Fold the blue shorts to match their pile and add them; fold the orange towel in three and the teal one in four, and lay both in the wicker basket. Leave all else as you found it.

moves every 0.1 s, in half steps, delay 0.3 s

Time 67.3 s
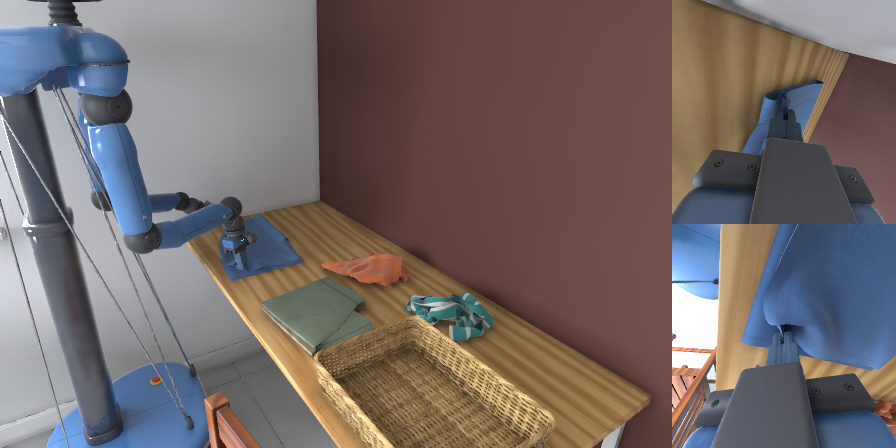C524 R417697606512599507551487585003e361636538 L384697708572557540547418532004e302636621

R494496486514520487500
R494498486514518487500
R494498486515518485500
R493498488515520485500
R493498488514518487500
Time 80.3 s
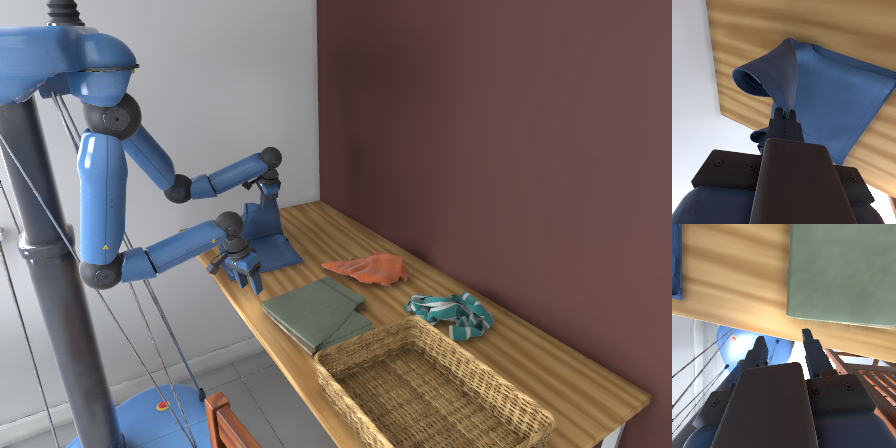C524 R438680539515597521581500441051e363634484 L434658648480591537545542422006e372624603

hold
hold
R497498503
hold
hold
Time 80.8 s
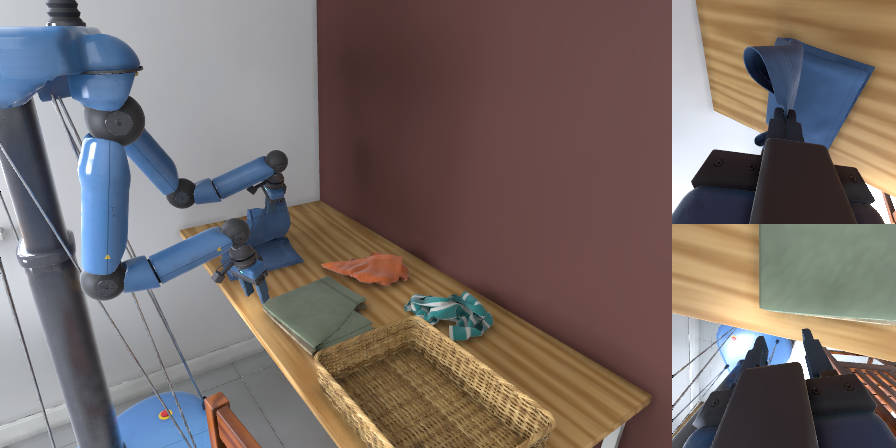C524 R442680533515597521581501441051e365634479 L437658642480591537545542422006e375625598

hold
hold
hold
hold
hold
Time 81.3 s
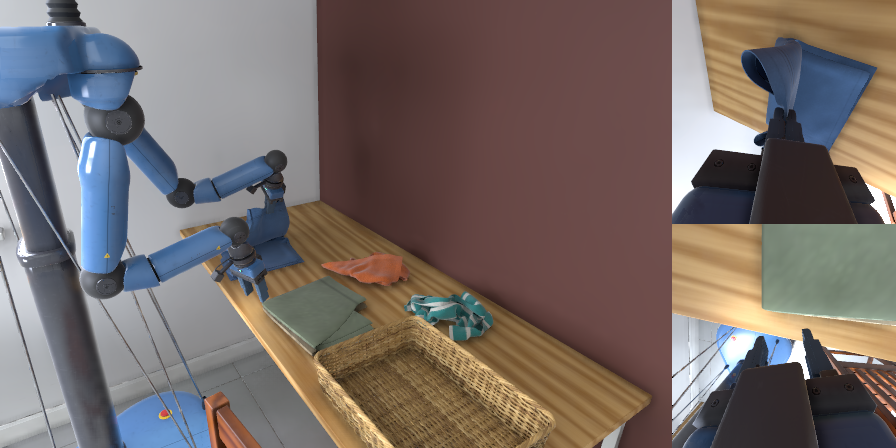C524 R442680532515597521581500441051e365634479 L437658642480591537545542422006e375625598

hold
hold
hold
hold
hold
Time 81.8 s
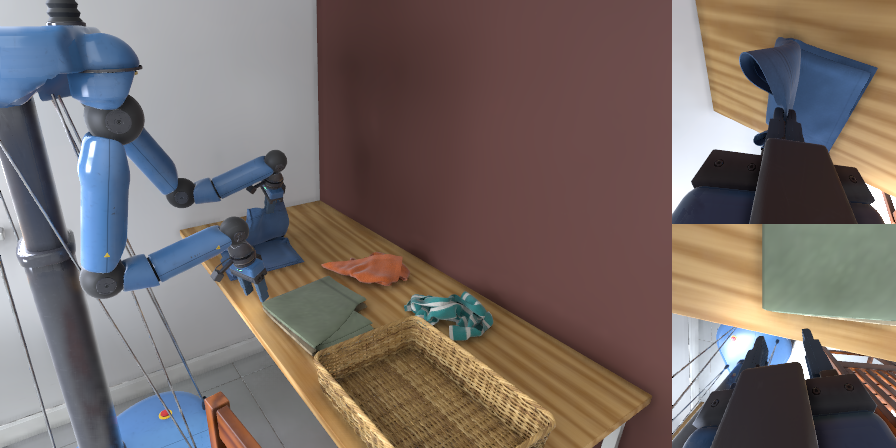C524 R442680533515597521581500441051e365634479 L437658642480591537545542422006e375625598

hold
hold
L501500498
L505504491
L509510484502500501500
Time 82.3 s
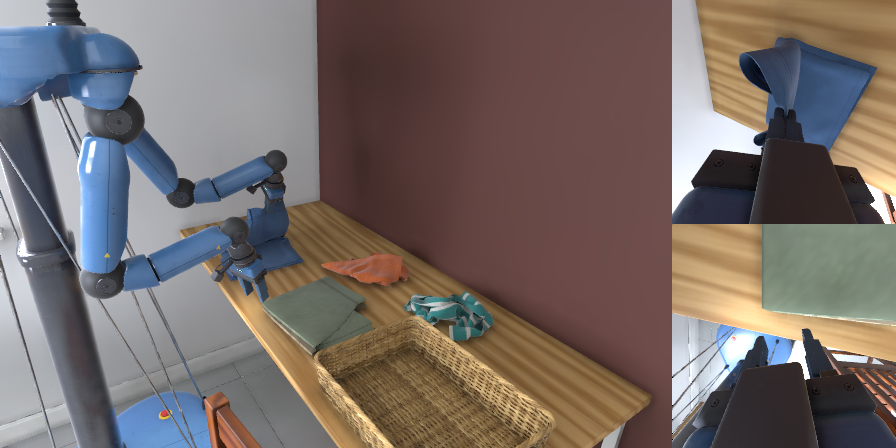C524 R442680533515597521581500441051e365634479 L437658642480591537545542422006e375625598

L513518475504500501500
L518524468503500503500
L520528466503500503500
L519530468
L518530468502500501500
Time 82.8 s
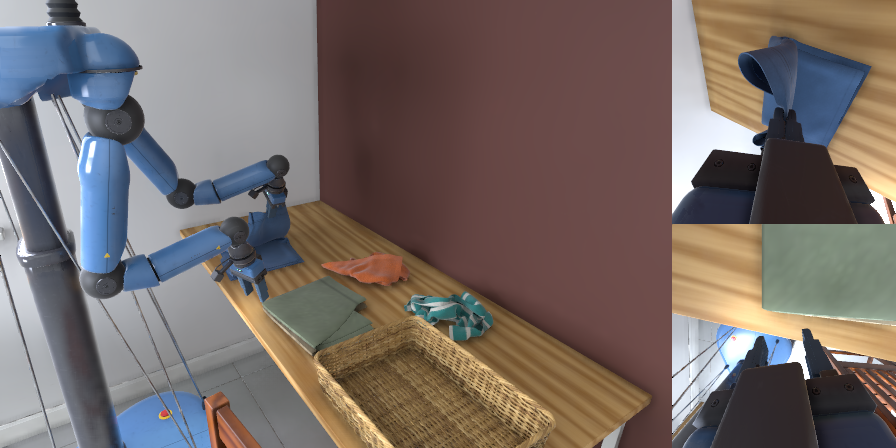C524 R442680533515597521581500441051e365634479 L440662637478590539545544422006e376624596

L515530469504500501500
L517532469504502501500
L517534469
L514534471501502502500
L514536471
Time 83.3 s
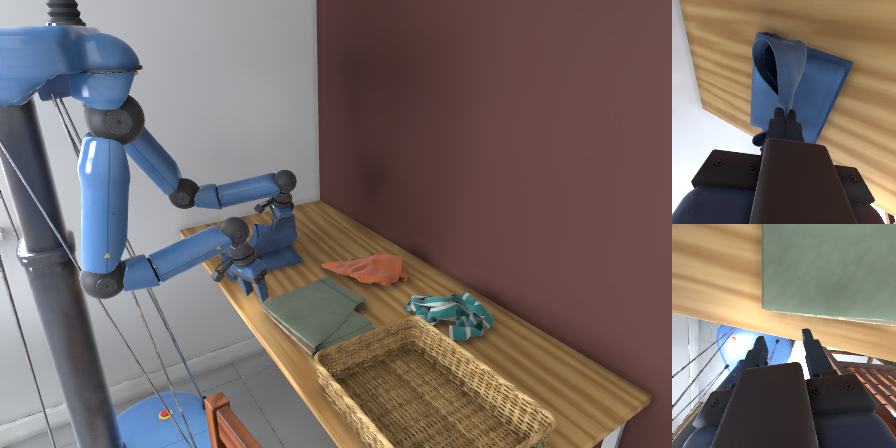C524 R442680533515597521581500441051e365634479 L445671628477588542544548424006e379623592

L514538473502500501500
L513538475502502501500
L513538477
L512540479500500500500
L512542480
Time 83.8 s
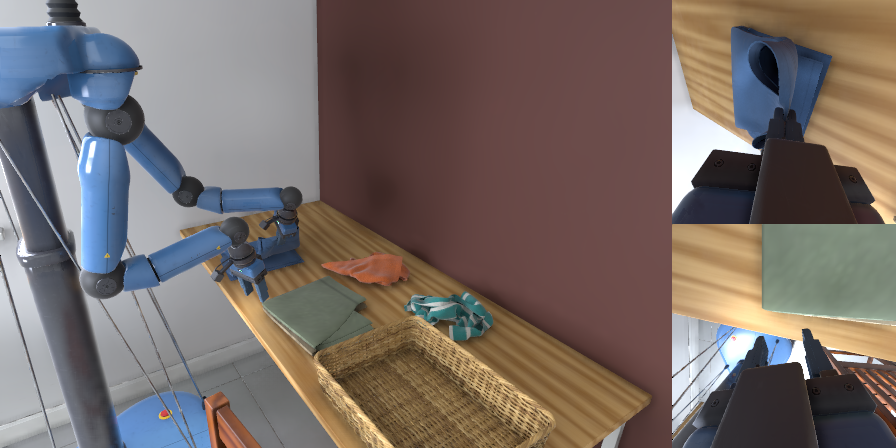C524 R442680533515597521581500441051e365634479 L449682621476587544542550424006e384620589

L509542482
L508534486
L505524491
L502512494
hold
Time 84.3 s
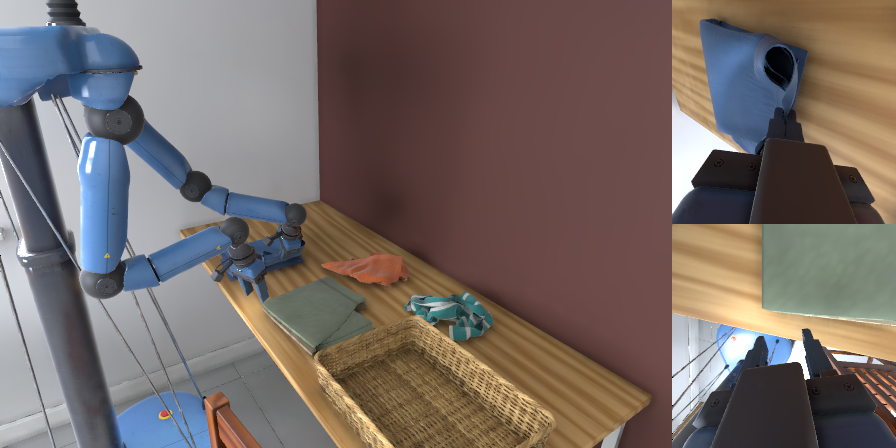C524 R442680533515597521581500441051e365634479 L452693616476586544542550424006e391614587

hold
hold
L501500498500500500509
L504500495500500500522
L507498490
L508498488498500499513
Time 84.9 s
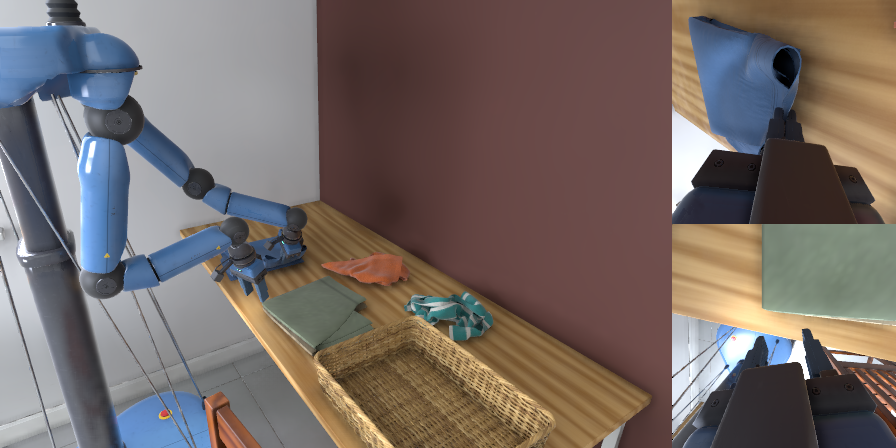C524 R442680533515597521581500441051e365634479 L452695615476587544542550424006e393613587

L509500482495500496500
L513502475491500495500
L518502466484500491500
L523498457479500488504
L520496458477500487500
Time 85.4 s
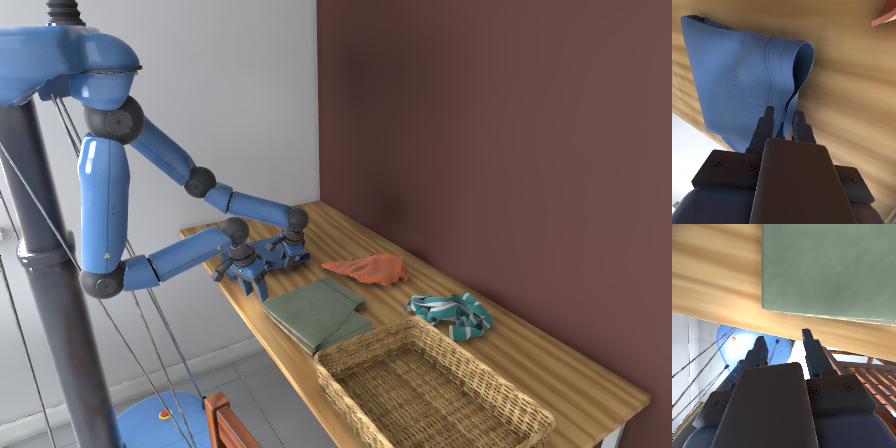C524 R442680533515597521581500441051e365634479 L455695610478589541543546422029e395611586

L520488466477500487505
L518478482477500487500
L517468499477500487504
L519462507476500489500
L522460510478500490505
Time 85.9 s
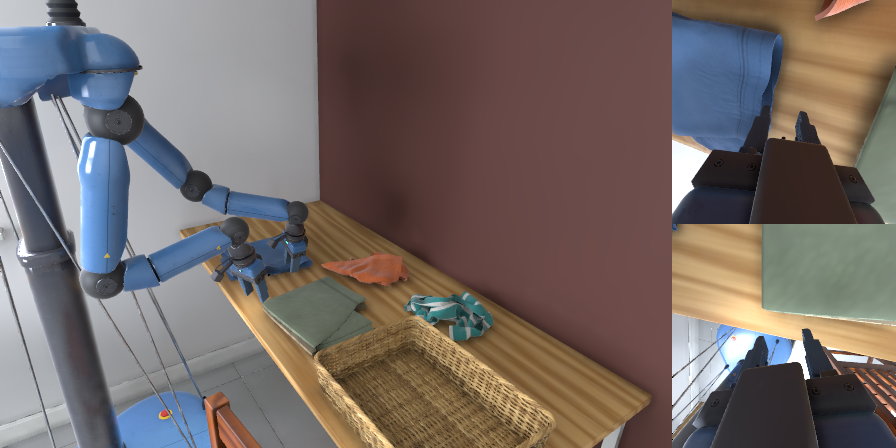C524 R442680533515597521581500441051e365634479 L461692601489597520547523415038e390616587

L523466513479500488500
L522474517477500487506
L518482526475502487500
L514486533477502487505
L509490540479502488500
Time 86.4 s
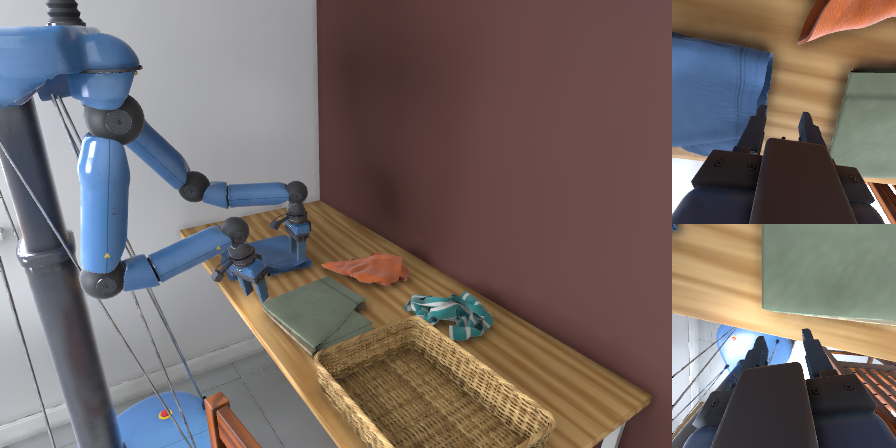C524 R442680533515597521581500441051e365634479 L467683604501600498548498412053e388617593

L507492541479502488500
L505496535484500491500
L503498526490500493500
L502498513
L499500502500500500503
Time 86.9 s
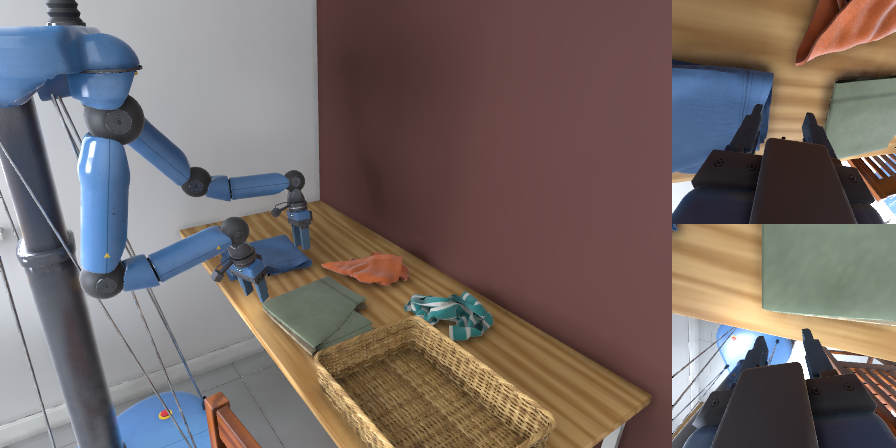C524 R442680533515597521581500441051e365634479 L469681614512597478545475414058e387616603

hold
L500498500500500500500
hold
hold
hold
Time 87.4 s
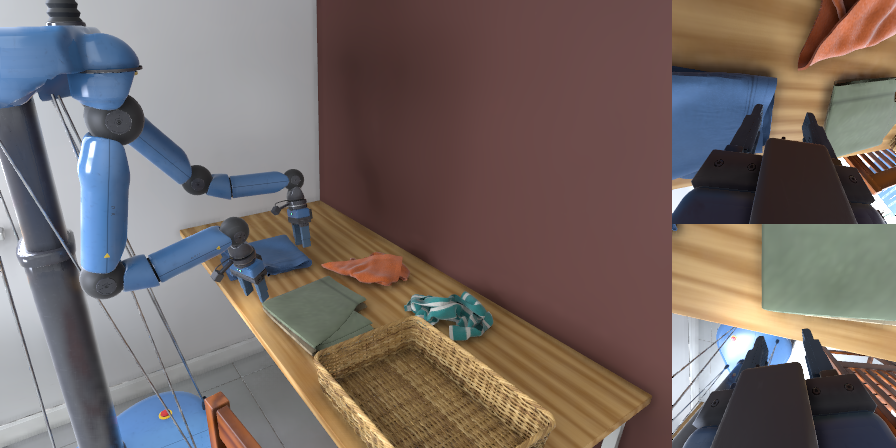C524 R442680533515597521581500441051e365634479 L470680616513596476545472415061e387616604

R495500517501504498500 L500502500
R490502537500508494500 L498504499498500499500
R486504556499512489500 L498506501496500499500
R484506570499516487503 L499508504496500499500
R480506578499518487500 L499506504497500497500
R480506578499520487505 L499508502497500497500
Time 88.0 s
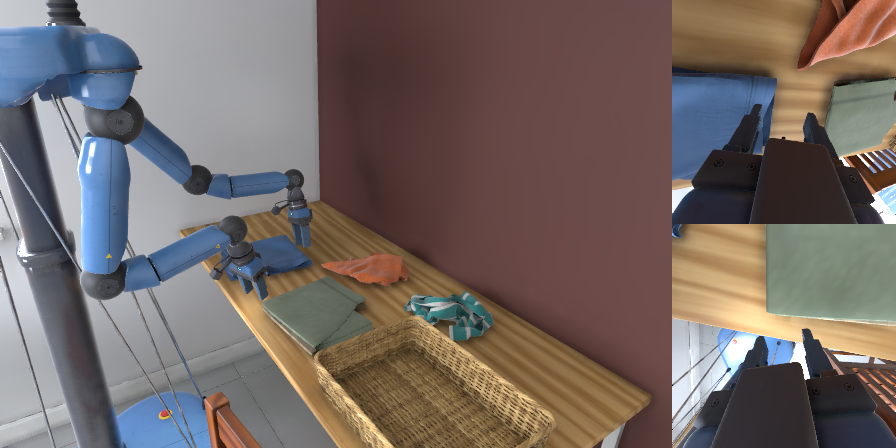C524 R440681538519596520578497438051e368634477 L470681616514596475545471415061e387616604

R480506578501520488500 L499508502496500499500
R481506576501518490507 L499506502494500498500
R481506576499518489500 L498506501
R481506576499518487500 L498508501496500499500
R480504578499518487500 L498508501495500496500
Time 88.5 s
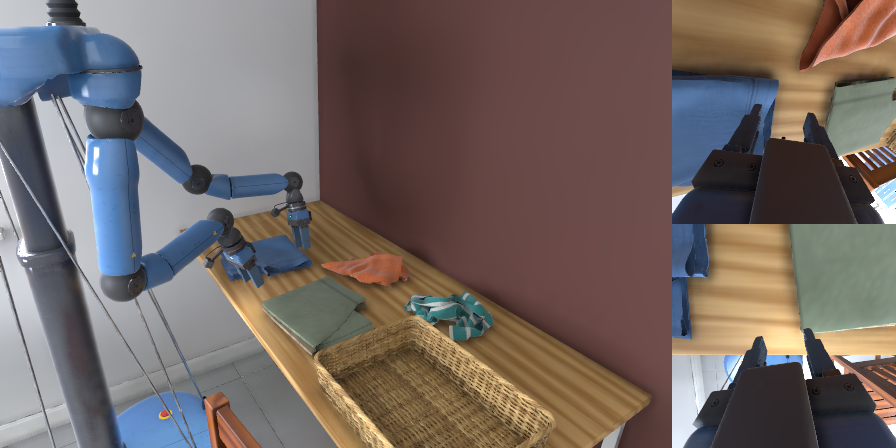C524 R435683560534593514565488425058e379636482 L469683616515595471544467416061e386615606

R479504573499518487500 L499506504
R484504558500514492500 L499506504498500499500
R489502540502510494503 L500504500498500499500
R494500521 L499502498498500499500
hold
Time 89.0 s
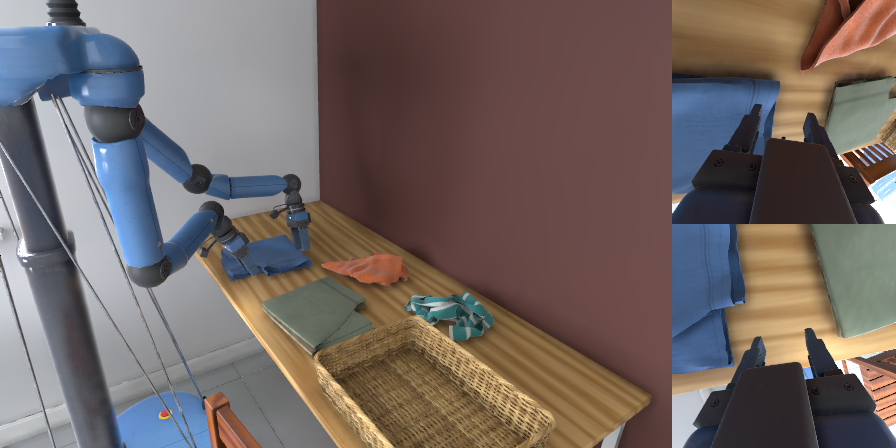C524 R429684581547588506549480415058e385636500 L469685617517593468543464418061e386615607

R501500498500500500500
hold
hold
hold
B500502500
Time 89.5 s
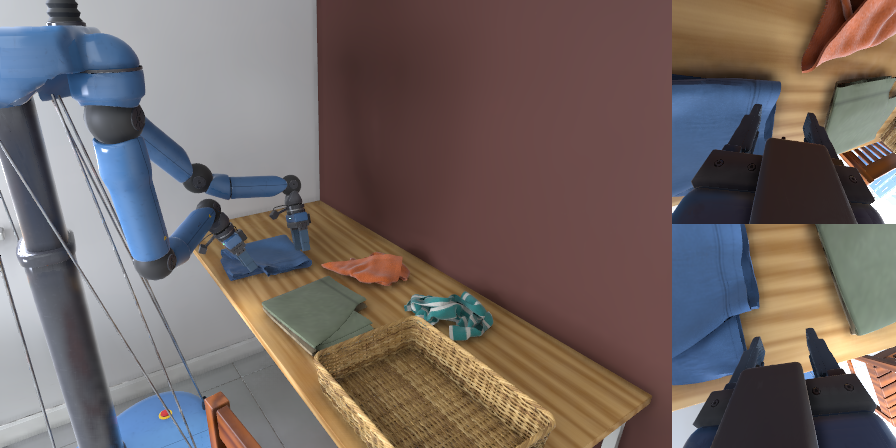C524 R428685584549587505545479413061e386636503 L469686617517593467543463418061e386615607

B500510500
B500521500
B500531499
B500540499
B500547500
B500552500
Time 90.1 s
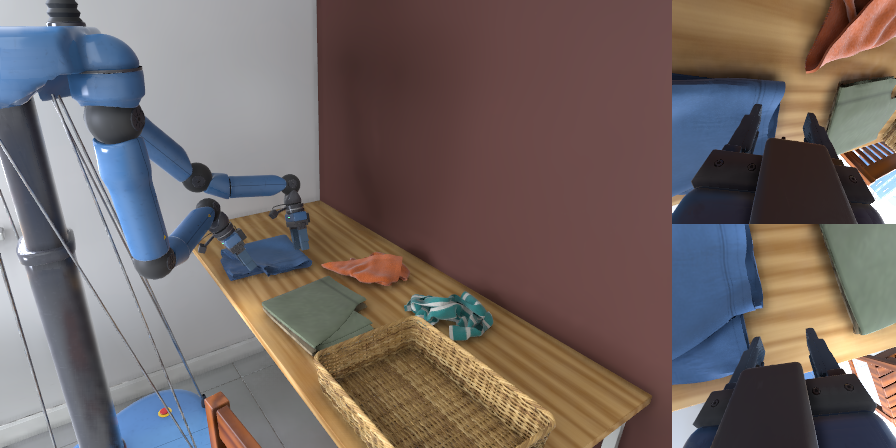C524 R426685589549587506546480413061e382636510 L467686621517593467543463418061e382615614

B500553500
B500553500
B500550500
B500546499
B500540499
